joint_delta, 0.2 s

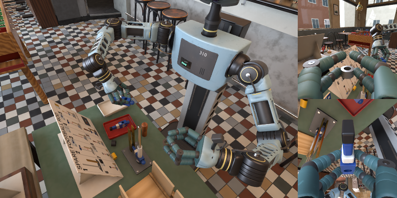R joints 94 52 -97 96 -54 80 9, 438 -138 262, -29 48 -83, -86 -51 1, 17, tips 18 -16 130, 19 18 130, -19 18 130, -19 -16 130. L joints 17 45 3 105 -60 60 -145, 524 205 410, 43 -90 0, -90 -43 0, 4, tips 19 11 129, 19 -9 128, -19 -18 131, -19 19 131. Torso joints 684. Base. Camera 768 351 847, -51 -50 -70, -72 69 3

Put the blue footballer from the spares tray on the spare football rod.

R540444519508507433684485t500521490i500464478m500464478r500535478 L500500500500500500500499t500500500i500500500m500509497r500491497 B500500500
